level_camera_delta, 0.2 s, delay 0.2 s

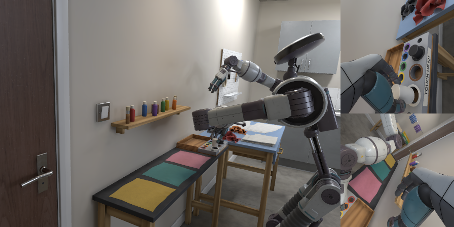R 335 175 1913, -37 91 20, -47 0 -89, 58, tips 21 18 153, 30 97 154, 6 97 154. L 373 535 1842, -38 92 -11, 30 1 -95, 38, tips 22 -28 153, 30 -87 155, 6 -86 155. Base. Camera 1437, 1 19 98, 100 -6 0

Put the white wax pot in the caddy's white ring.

R500500500500500500501t500500500i500501500 L501507500501500500485t501489498i500507499m500504498 B500500500
